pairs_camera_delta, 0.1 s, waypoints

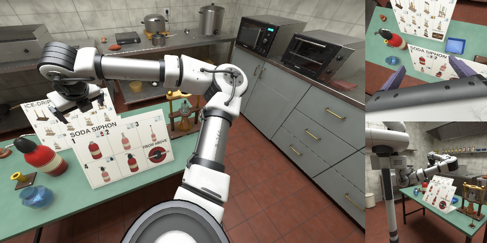R -339 -37 472, -41 36 84, 64 -54 55, 110. Base. Head -7 46. Camera 1474, 0 -70 -72

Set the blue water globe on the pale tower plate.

position x=-60 y=+55 z=-7 rotation rx=+2.8 ry=-9.7 rz=-3.4 | base forward=-1 left=-1 turn_left=+0.0 | head pan=-0.1 tilt=+0.0
